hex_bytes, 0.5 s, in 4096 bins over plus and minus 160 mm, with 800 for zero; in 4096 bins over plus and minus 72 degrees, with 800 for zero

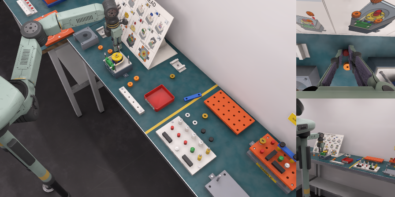R -200 1124 1097, 0 100 0, 60 0 -80, 16. Base. Camera 1144, -2 83 56, 100 3 0

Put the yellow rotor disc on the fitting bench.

7FD8017F1800800800BF7800800800
